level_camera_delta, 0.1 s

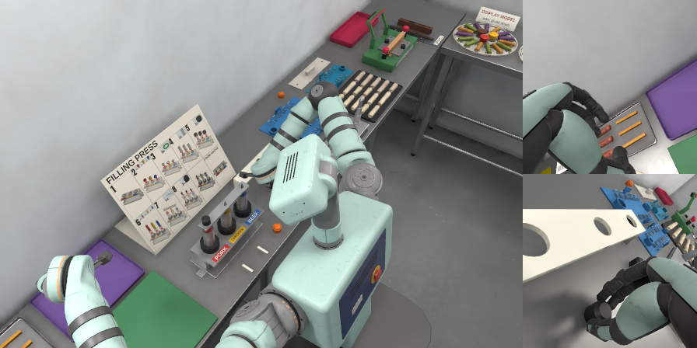R 31 1161 995, 0 100 1, 35 -1 94, 20, tips 13 22 105, 20 54 105, 5 55 105. L -416 846 405, 0 100 0, 94 0 -35, 21, tips 14 -16 90, 14 -62 92, 5 -37 63. Base. Camera 1181, 0 75 67, 100 0 0

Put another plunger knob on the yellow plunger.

R500501500500500500483t501516495i499494498m500495497 L500500500500500500499t500500501m500500500 B500500500
